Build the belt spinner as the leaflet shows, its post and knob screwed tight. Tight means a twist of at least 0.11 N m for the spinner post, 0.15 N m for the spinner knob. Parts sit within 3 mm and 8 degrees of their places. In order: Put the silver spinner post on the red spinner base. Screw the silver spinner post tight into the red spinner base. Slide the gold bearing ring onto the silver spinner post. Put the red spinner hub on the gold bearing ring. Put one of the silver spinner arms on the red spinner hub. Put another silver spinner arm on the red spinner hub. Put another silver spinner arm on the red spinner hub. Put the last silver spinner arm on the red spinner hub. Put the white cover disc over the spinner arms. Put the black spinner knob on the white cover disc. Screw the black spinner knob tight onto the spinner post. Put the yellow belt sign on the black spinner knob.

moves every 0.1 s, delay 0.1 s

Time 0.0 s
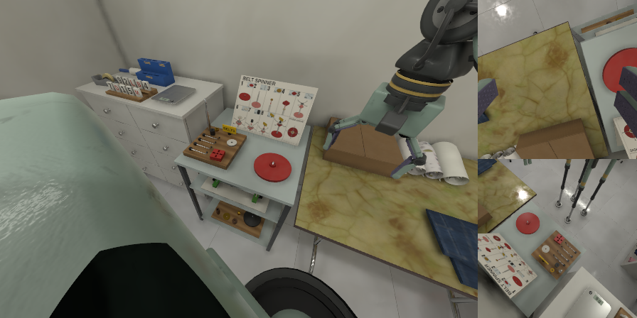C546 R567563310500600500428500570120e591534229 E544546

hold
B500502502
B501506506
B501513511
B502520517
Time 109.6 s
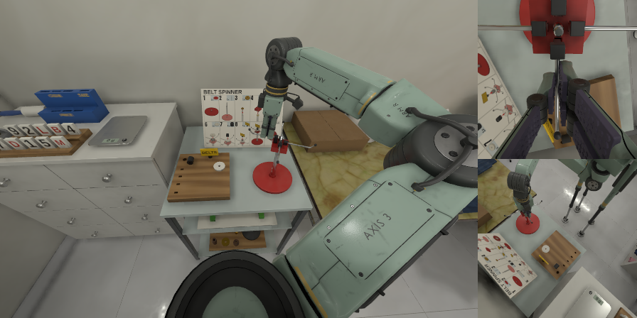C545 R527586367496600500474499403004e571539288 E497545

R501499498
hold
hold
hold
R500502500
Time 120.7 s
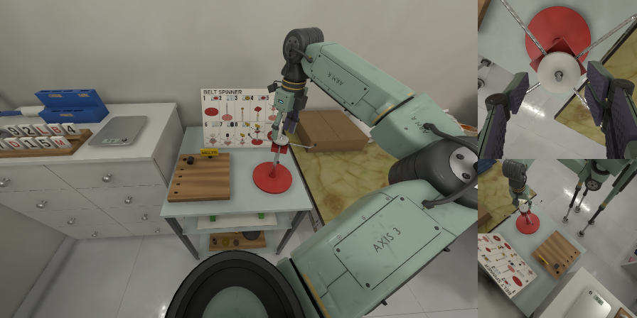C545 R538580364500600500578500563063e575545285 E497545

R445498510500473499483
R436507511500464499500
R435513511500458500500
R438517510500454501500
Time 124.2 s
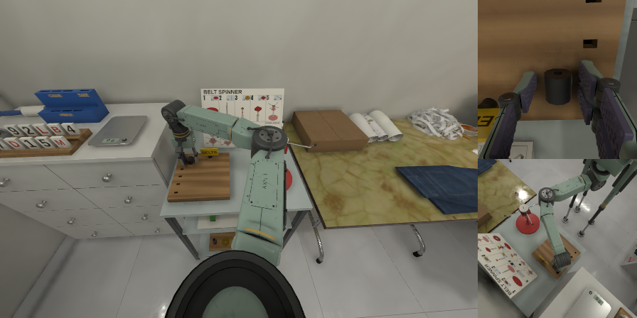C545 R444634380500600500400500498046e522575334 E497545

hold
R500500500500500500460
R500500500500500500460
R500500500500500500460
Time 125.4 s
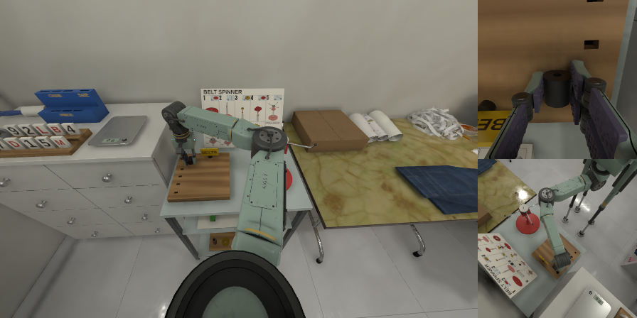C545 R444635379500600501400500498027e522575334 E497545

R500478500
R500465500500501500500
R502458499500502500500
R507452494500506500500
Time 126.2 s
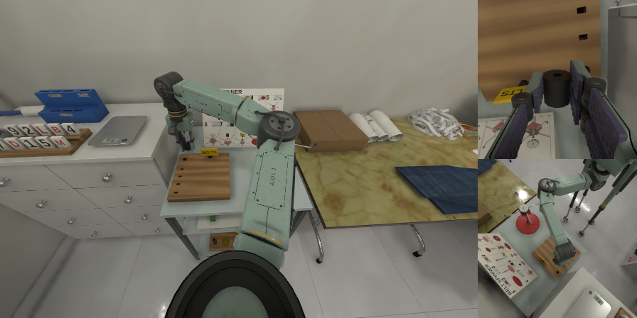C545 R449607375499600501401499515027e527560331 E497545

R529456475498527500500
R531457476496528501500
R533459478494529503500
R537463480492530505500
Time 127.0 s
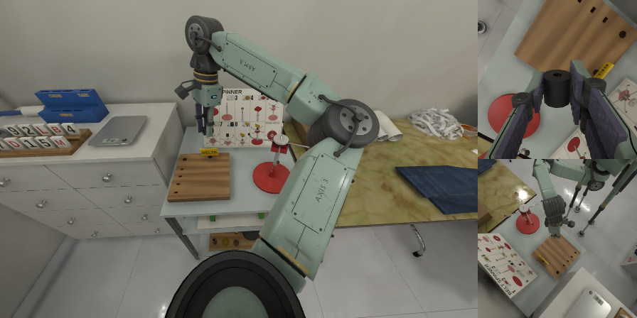C545 R476575358485598491443499582027e553547313 E497545

R541484495492528518500
R540486497494528520500
R539488498496527521500
R536491500497526522500
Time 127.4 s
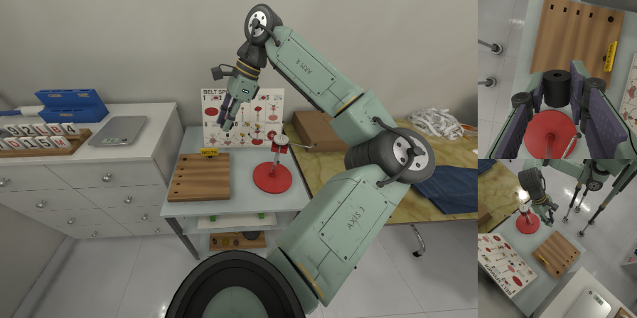C546 R493568356457590492480499598027e570554298 E497545

R534494502499525522500
R534496504502526522500
R533496505505526522500
R531497505507525522500
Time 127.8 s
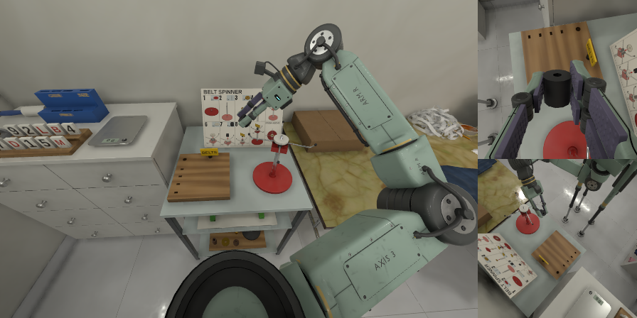C546 R508565356431572513518500598027e584568279 E497545

R532498506508525522500
R533499506510524521500
R533499506512525520500
R533499506514525518500
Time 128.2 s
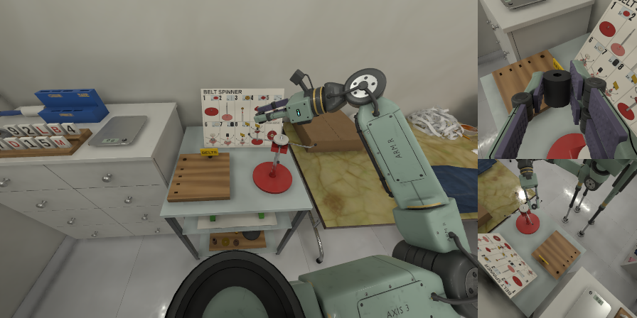C545 R521564359423545546552500586027e589588260 E497545

R533499506516524516500
R532502505516523514500
R527507504515521512500e483542466
R519513502511515508500e483535475
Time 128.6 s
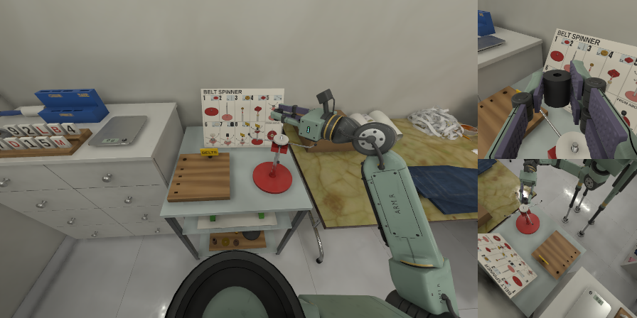C545 R535564361438514577578500563027e586608242 E497545

R511519501507508505500e485529484
R505523501503504502500e487524491
R502523501
R500522500
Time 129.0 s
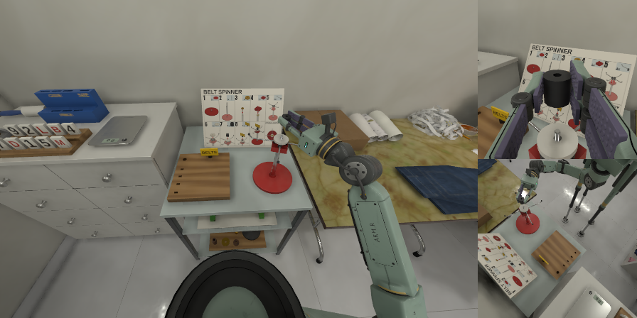C545 R540571362450499587587501550027e579621234 E497545

R500520500
R500512500
R500504500
hold
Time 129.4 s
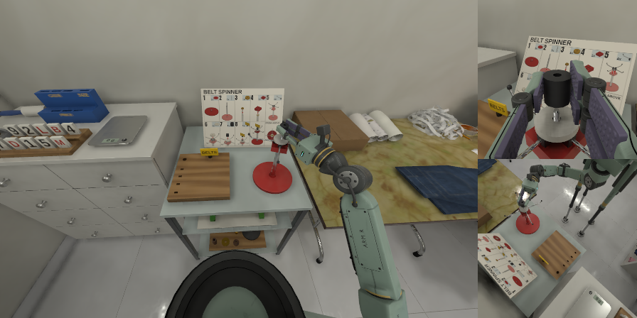C546 R541578362450500587587501550027e575627233 E497545

hold
R500505500
R500509499500500499500
R500510499
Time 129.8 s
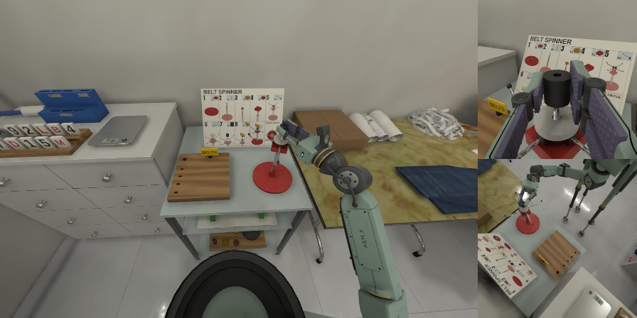C545 R540579362450500587587501550027e575627233 E497545

R500508500
R500505500
hold
hold
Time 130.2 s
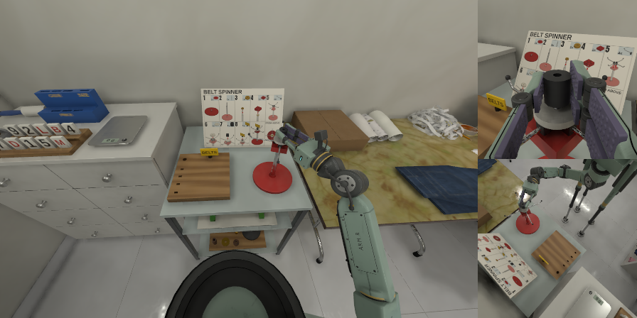C545 R541582362450500587587500550027e573630232 E497545

R500500500
hold
R500502500
R500503500
hold
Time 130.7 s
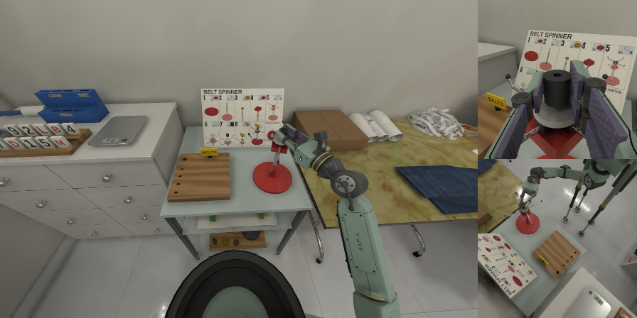C545 R540583362450500587587500550027e573630232 E497545

R500501500500500500519
hold
hold
hold
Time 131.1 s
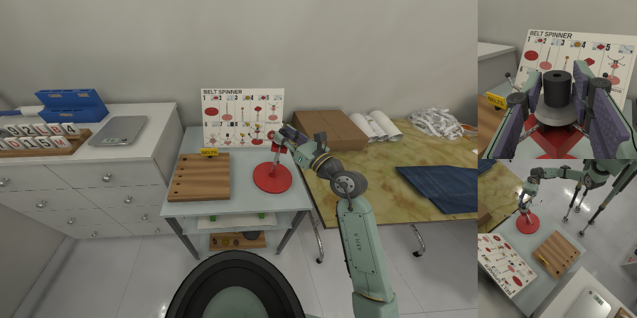C545 R540583362450500587587500550038e573630232 E497545

hold
hold
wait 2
R501490499
R501481498
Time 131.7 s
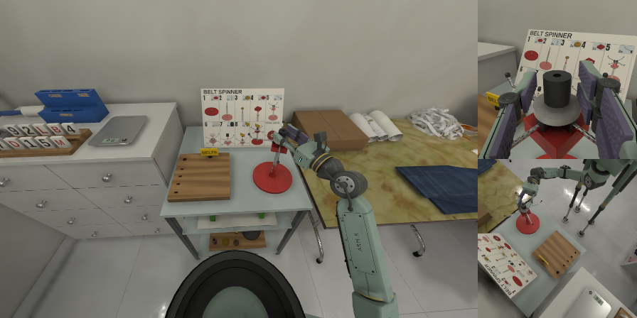C545 R540583362450500587587500550046e573630232 E497545

R501475497499498499500
R501475498498495499500
R501481499495490497500
R499488500493485495500
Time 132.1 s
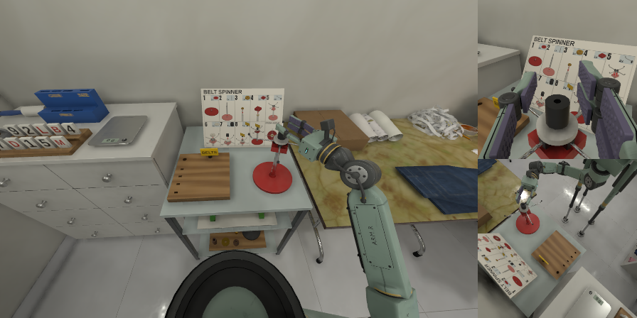C545 R541573361446503584584500554046e578623234 E497545

R498492500491480492500
R497494501490476490500
R497494501489472487500
R497496500489469485500
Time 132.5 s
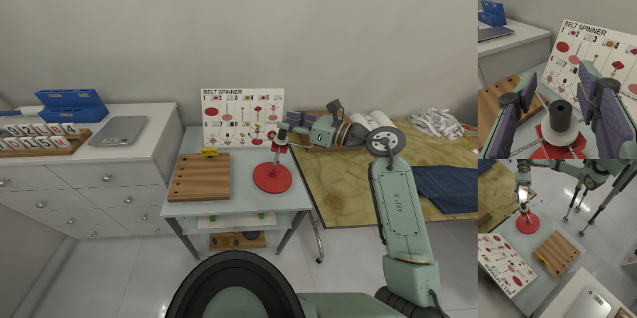C545 R540570361425521563564499577046e585611246 E497545

R497496500490467482500
R497496501492467481500
R498496501494466480500
R499498501497467480500
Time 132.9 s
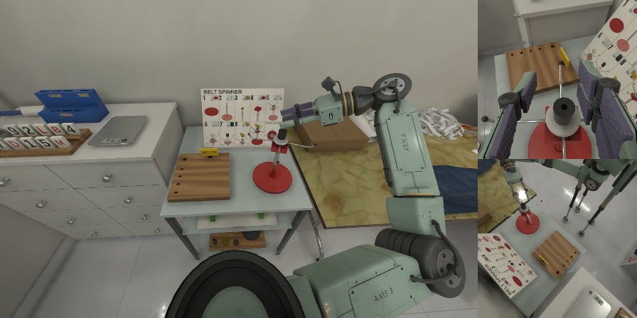C545 R539568361414547520522500597046e587589269 E497545

R499500501500466478500e480437544
R499501501502467478500e477430533
R500501500504468479500e473423522
R500502501506468481500e466420514
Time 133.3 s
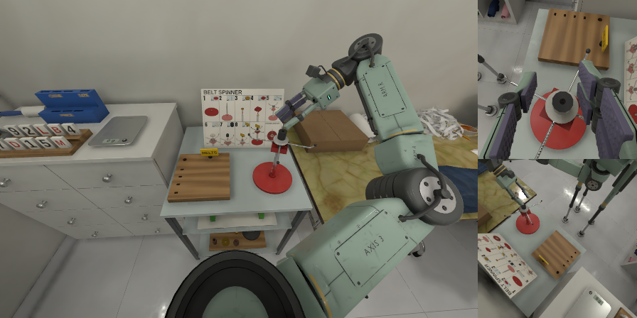C545 R539568361432571482474499597046e579564288 E497545

R502501501509468482500e464427508
R503501501512467482500e468447506
R502503502514468484500
R501504502515467485500e490481497
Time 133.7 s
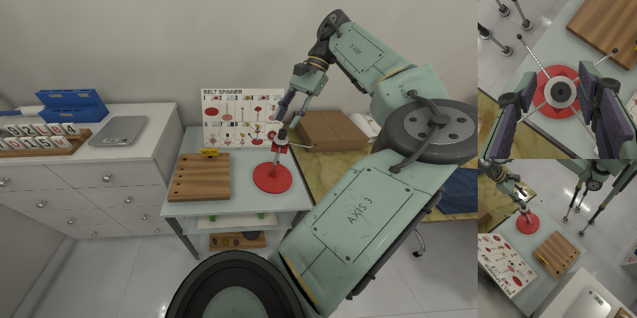C545 R539568362464588468433499574046e566537293 E497545

R501504502516467487500e497486490
R501503502518467489500e507497489
R501504503517469493500
R501504503515473496500
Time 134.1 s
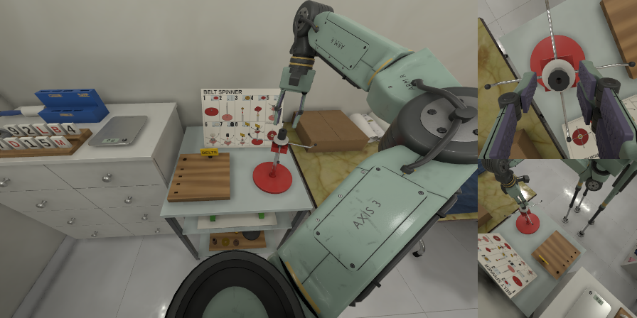C545 R540570362493598481407500536046e565532290 E497545

R500504502513478497500
R499504502511482498500e514512488
R499507501508488499500e514518494
R500510501505493500500e512518498
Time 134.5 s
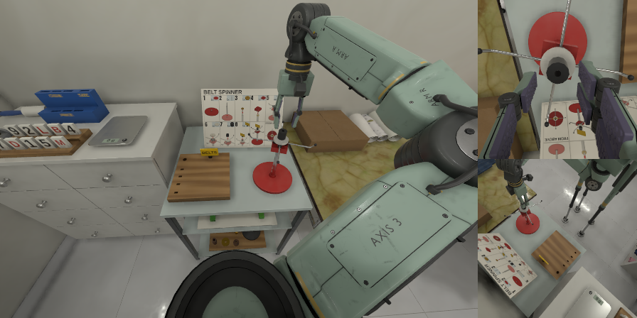C545 R540572363500600497400500506046e570535284 E497545

R500507501e507512499
R500503500e502504500
hold
hold
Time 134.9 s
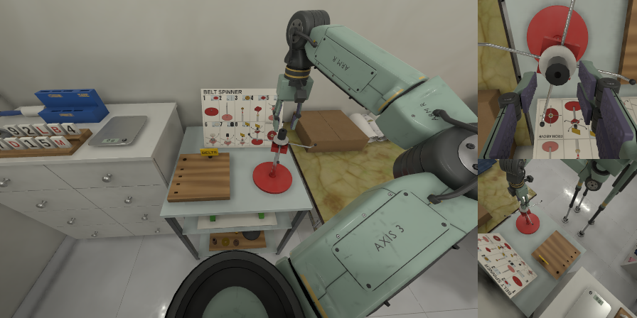C545 R540574363500600500400500502046e573540284 E497545

R500508500
R500516500
R500519500
R500516500
